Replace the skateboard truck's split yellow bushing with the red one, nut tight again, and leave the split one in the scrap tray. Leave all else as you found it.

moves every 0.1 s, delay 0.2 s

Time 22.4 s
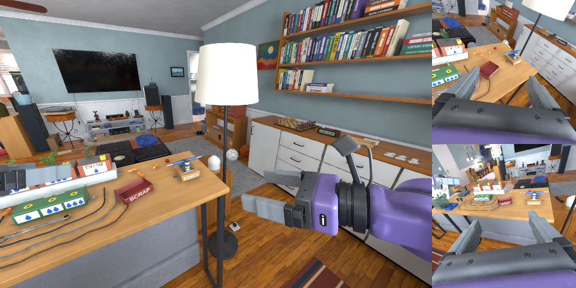C523 R519553317423524558560502580094e631578254 L409549326522536591598491480094e365584221 E494523

R500475500e500471501 L500475500e500471501
R500473500e500469501 L500473500e500469502
R500472500e500469501 L500472500e500468501
R500475500e500471500 L501475500e500470500
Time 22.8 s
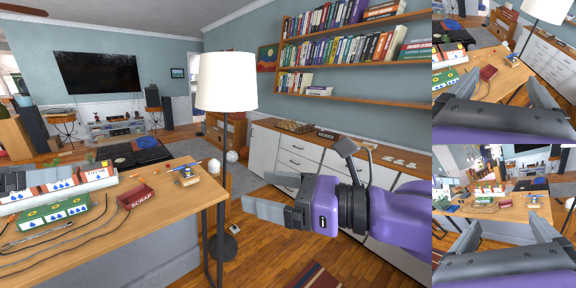C523 R519554317422524558560502580094e631579254 L409549326522536591598491480094e365585221 E494523

R500482500e500475499 L501482500e500475499
R500490500 L500490500
hold
L500499500
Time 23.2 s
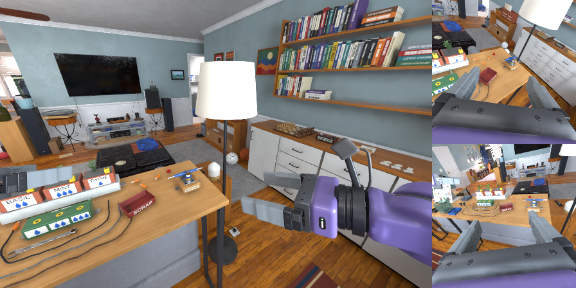C523 R519555317422524558560502580094e631579254 L410550326522536591598491480094e365585220 E494523

hold
hold
hold
R492514512495502496493 L505520503494498501492
